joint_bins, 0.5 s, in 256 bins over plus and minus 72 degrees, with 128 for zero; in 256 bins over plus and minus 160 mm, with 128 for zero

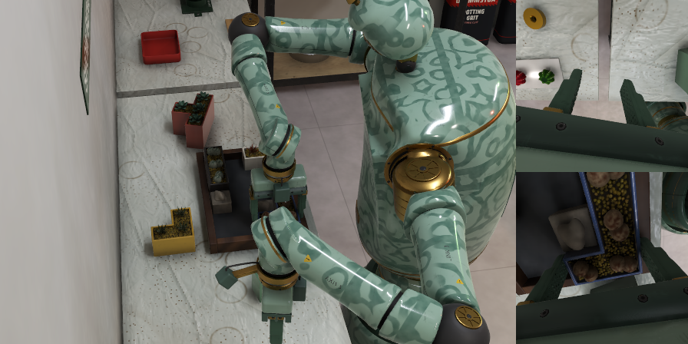R joints 108 4 -106 115 -116 88 -16, 337 34 51, 0 0 -100, -99 -17 0, 90. L joints 91 94 -66 128 143 -125 -104, 346 418 172, 0 0 -100, -5 -100 0, 51. Torso joints 256. Base. Camera 374 1191 1191, 0 -75 -66, -100 -1 0

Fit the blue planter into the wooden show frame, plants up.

127 128 127 127 127 127 128 176 128 128 128 128 128 128 128 118 128 128 128 128
